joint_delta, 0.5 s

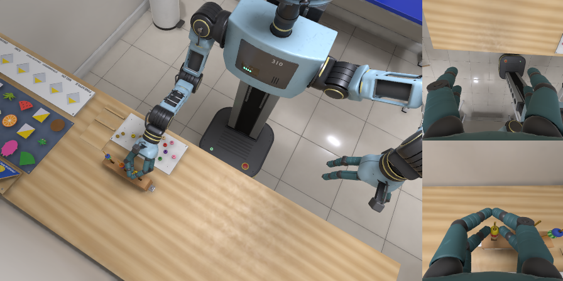R joints 11 7 -6 115 -2 -68 102, 600 -231 155, 84 -4 -54, -5 -100 0, 0, tips 19 -7 130, 19 6 130, -19 19 131, -19 -11 131. L joints 164 52 -137 89 128 -110 116, 404 342 456, 0 0 -100, 0 -100 0, 112, tips 19 66 131, 19 -66 131, -19 -66 131, -19 66 131. Torso joints 708. Base. Camera 716 68 1078, -36 -12 -93, -47 88 6

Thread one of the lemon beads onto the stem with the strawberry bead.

R495500500504499500500513t500490500i500511500m500499500r500494500 B500500500
